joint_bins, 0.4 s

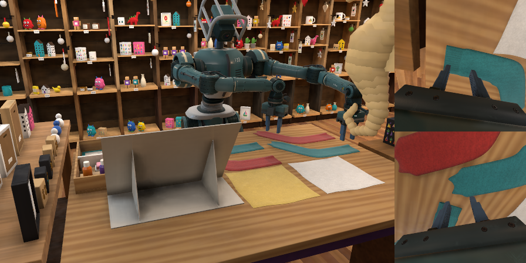R joints 87 -5 -92 75 -92 88 -44, 427 110 83, -1 0 -100, 83 55 -1, 43. L joints 84 43 -88 53 -92 86 8, 585 396 63, 0 0 -100, -2 -100 0, 44. Torso joints 306. Base. Camera 1633 -662 560, -90 30 -33, 32 95 -1

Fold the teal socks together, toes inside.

120 116 122 111 122 120 123 100 122 126 128 122 128 121 124 102 128 128 128 128
